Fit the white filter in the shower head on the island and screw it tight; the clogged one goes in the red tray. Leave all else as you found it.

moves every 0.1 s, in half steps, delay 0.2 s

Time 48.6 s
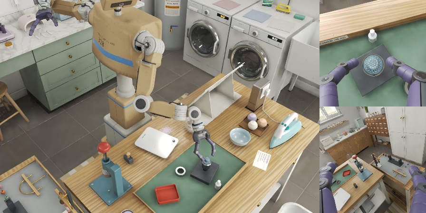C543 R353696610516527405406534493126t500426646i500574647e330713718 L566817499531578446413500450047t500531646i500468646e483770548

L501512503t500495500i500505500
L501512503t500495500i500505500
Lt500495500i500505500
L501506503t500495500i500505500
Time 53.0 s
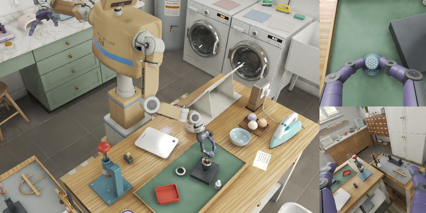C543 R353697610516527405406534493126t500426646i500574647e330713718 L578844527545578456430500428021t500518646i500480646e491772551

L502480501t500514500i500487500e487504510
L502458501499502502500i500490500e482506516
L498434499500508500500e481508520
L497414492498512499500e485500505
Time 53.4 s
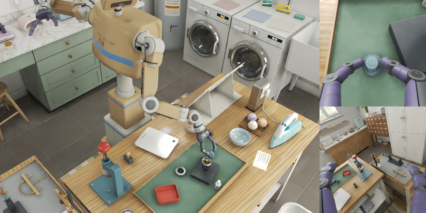C543 R353697610516527405406534493126t500426646i500574647e330713718 L579842527545578456430500428033t500524646i500475646e489773552

L490408483498516499500e488492486
L483408469496518498500e490486476
L474422452498518499500e485488483
L466434436498518499500e480494496
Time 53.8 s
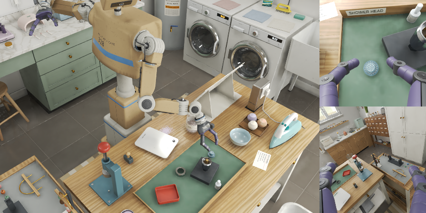C543 R353697610516527405406534493126t500426646i500574647e330713718 L577825526542577453425500433048t500533646i500468646e486774554

L460454425498518499500e480506516
L456470423496518498500e488514529
L462486436496514500500e495512528
L471496455497510501500e497506516
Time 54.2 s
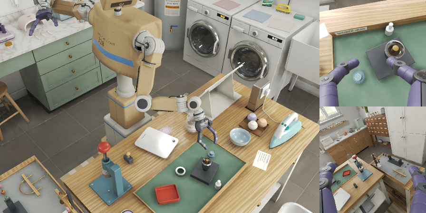C543 R353697610516527405406534493126t500426646i500574647e330713718 L570811513537576447418500443048t500533646i500468646e483773554

L487502475
hold
hold
hold
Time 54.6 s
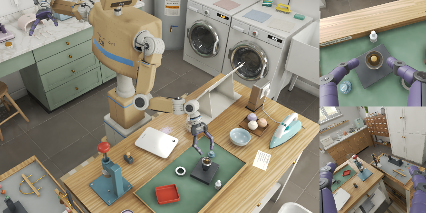C543 R353697610516527405406534493126t500426646i500574647e330713718 L564809503533576444414500449048t500533646i500468646e482775559

L503508499t500496500i500504500
L506516496
L508524490t500496500i500504500
L512530488t500496500i500504500
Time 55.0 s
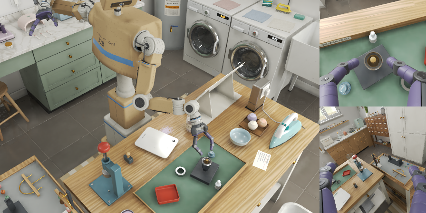C543 R353697610516527405406534493126t500426646i500574647e330713718 L564809502533576443414500449047t500532646i500469646e482775559

L510536487t500496500i500504500
L510538491t500496500i500504500
L507534494t500496500i500504500
L504528500t500496500i500504500
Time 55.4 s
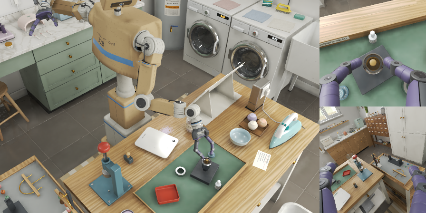C543 R353697610516527405406534493126t500426646i500574647e330713718 L565815500533576443414499449036t500527646i500474646e484775558

L502522501t500496500i500504500
L501516503t500496500i500504500
L501512503t500496500i500504500
L501512503t500496500i500504500
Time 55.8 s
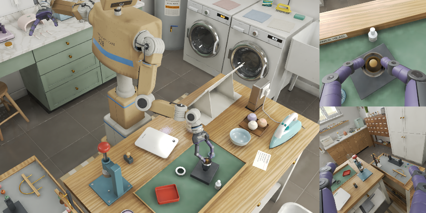C543 R353697610516527405406534493126t500426646i500574647e330713718 L566820499533576443414499449027t500522646i500478646e485775558

Lt500496500i500504500
L502506501t500496501i500504501
Lt500496501i500503501
Lt500495500i500504500
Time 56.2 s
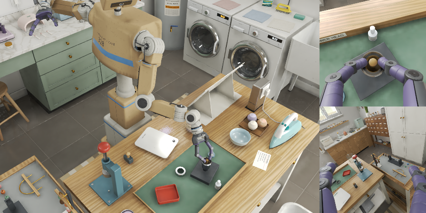C543 R353697610516527405406534493126t500426646i500574647e330713718 L566822499533576443414500449016t500516646i500484646e485775558

Lt500498499i500501499
Lt500495497i500507497
L502500501t500492496i500512495
L502486501t500490496i500515494
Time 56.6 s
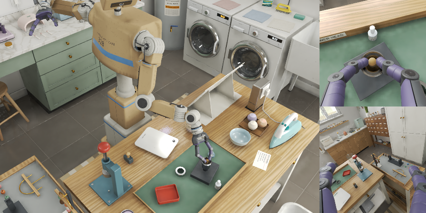C543 R353697610516527405406534493126t500426646i500574647e330713718 L566822499533576443414500449012t500514647i500485647e485775558

L501470503
L501458503
L501452503
L502450501
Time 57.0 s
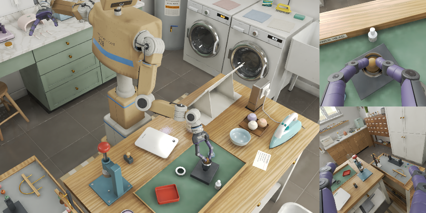C543 R353697610516527405406534493126t500426646i500574647e330713718 L566819499533576443414500449010t500513646i500486646e485775558

L502452501500502500500
L498450499500504500500
L490452493500506500500
L466458477500510500500
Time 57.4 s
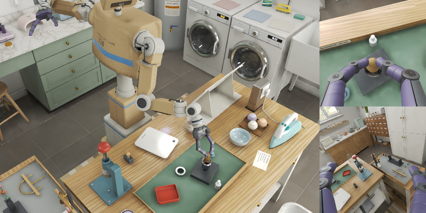C543 R353697610516527405406534493126t500426646i500574647e330713718 L566807499533576443413500450010t500513646i500486646e486776558

L439468459500516500500
L421482450499520502500
L411494443497522501500
L408508440497524501500
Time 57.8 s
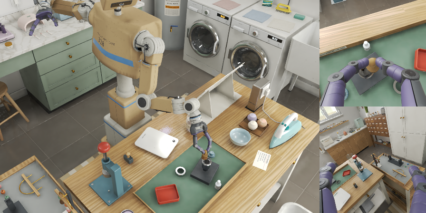C543 R353697610516527405406534493126t500426646i500574647e330713718 L559799494529576442410500456010t500512646i500486646e487777562

L410516440500524500500
L412524441500524500500
L417532445499522502500e495500502
L417544445497522501500e485496494
